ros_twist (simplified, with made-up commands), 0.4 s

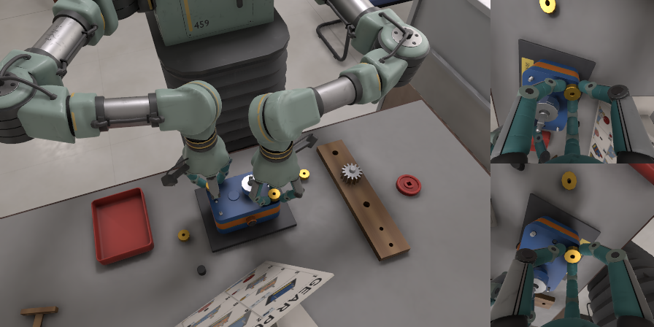R 416 -125 94, 1 1 -100, -100 4 -1, 25, tips 0 -20 146, 18 11 145, -17 10 146. L 484 -5 92, 0 0 -100, 69 73 0, 24, tips 0 20 145, 18 -10 145, -18 -10 145. Base. Camera 864 -162 763, -57 15 -80, 31 95 -5

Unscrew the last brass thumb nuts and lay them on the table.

right_twist: {linear: {x: 0.001, y: -0.002, z: 0.001}, angular: {x: 0.00, y: 0.00, z: -0.05}}
right_gripper: {position: 0.006}
right_thumb: {thumb_x: 0.000, thumb_y: 0.028, thumb_z: -0.011}
right_index: {index_x: -0.037, index_y: -0.022, index_z: -0.019}
right_middle: {middle_x: 0.036, middle_y: -0.020, middle_z: -0.018}
left_twist: {linear: {x: -0.001, y: 0.001, z: 0.001}, angular: {x: 0.01, y: 0.01, z: -0.05}}
left_gripper: {position: 0.006}
left_thumb: {thumb_x: 0.000, thumb_y: -0.027, thumb_z: -0.011}
left_index: {index_x: -0.040, index_y: 0.022, index_z: -0.021}
left_middle: {middle_x: 0.039, middle_y: 0.023, middle_z: -0.022}
cmd_vel: {linear: {x: 0.000, y: 0.000}, angular: {z: 0.000}}
